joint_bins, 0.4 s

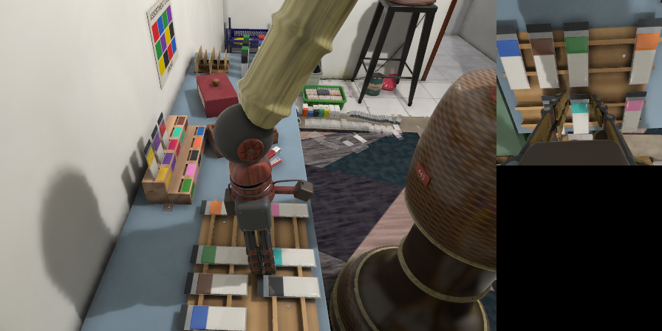R joints -18 40 30 81 4 36 16, 578 186 31, -13 0 -99, -4 -100 0, 48. Torso joints 258. Camera 611 536 553, -1 -76 -65, -100 1 0

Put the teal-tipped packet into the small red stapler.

128 128 128 128 128 128 128 75 128
